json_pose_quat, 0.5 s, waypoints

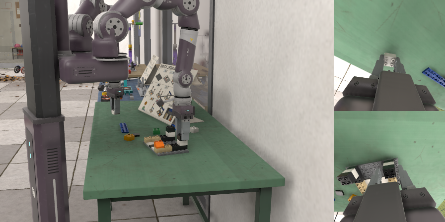R 329 -222 63, -1 -1 -100, -15 -99 1, 49. L 304 421 43, 0 1 -100, 11 -99 -1, 31. Base. Camera -423 -1460 480, 47 85 -22, 88 -48 0
{"right": {"position": [0.329, -0.222, 0.063], "rotation": [0.003, 0.997, -0.073, -0.003], "gripper": 0.049}, "left": {"position": [0.304, 0.421, 0.043], "rotation": [0.003, -0.999, -0.053, -0.003], "gripper": 0.031}, "base": [0.000, 0.000, 0.000]}

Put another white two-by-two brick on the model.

{"right": {"position": [0.331, -0.225, 0.081]}, "left": {"position": [0.316, 0.278, 0.068], "rotation": [0.001, -1.000, -0.019, -0.003], "gripper": 0.001}}
